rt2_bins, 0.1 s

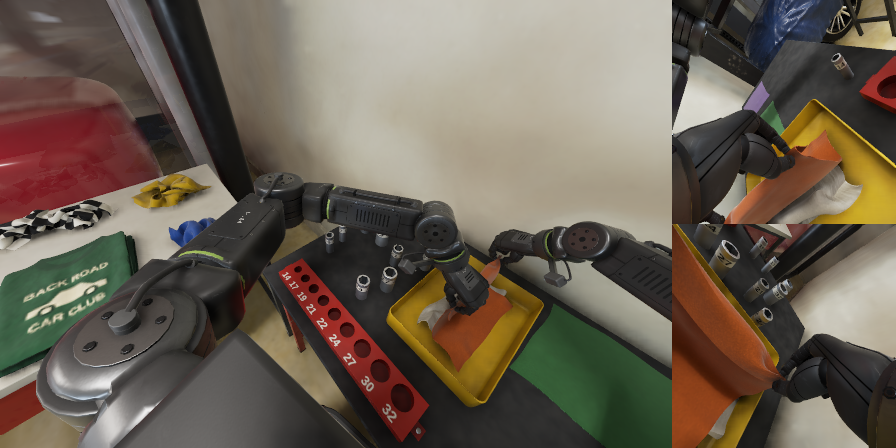R 657 -81 132, 25 -6 -97, 26 97 1, 0, tips 12 33 104, 14 47 105, 5 37 55, -9 35 48, -19 34 44. L 446 -23 152, 17 -6 -98, 26 96 -1, 0, tips 12 -34 103, 14 -45 104, 5 -38 53, -9 -36 47, -18 -35 43. Base. Head 36 44. Camera 121 48 601, 58 43 -69, 59 -81 0

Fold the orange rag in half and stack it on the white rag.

0 129 133 123 128 128 128 255 128 128 128 128 128 128 128 128 128 128 128 128 128 128 128 129 133 123 128 128 128 255 128 128 128 128 128 128 128 128 128 128 128 128 128 128 128 128 128 128 128 128
